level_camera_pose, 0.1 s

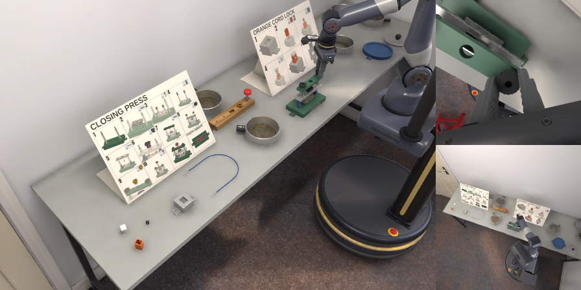R 425 917 1353, -1 100 2, -13 -2 99, 27. Base. Camera 1060, 0 71 71, 100 0 0
R606729588499600502487498599027 B500500500

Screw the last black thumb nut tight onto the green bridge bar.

R606730588499600502487498599042
